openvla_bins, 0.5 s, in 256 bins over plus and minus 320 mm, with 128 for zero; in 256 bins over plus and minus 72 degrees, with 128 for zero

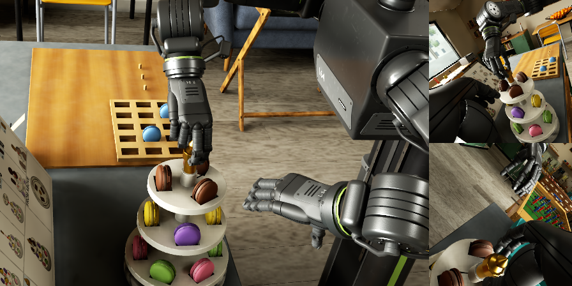R -35 10 911, -14 80 58, 31 59 -75, 34, tips 13 16 105, 20 62 105, 5 63 106, -8 34 53, -18 32 48. L 100 101 772, -17 55 82, 74 62 -26, 81, tips 13 10 103, 18 -89 104, 3 -90 105, -11 -90 102, -24 -88 86. Base. Camera 804, 14 -81 -57

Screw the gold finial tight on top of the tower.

128 128 128 132 102 110 108 128 128 128 128 128 128 128 128 128 128 128 129 128 128 129 128 128 128 128 128 128 255 128 128 128 128 128 128 128 128 128 128 128 128 128 128 128 128 128 128
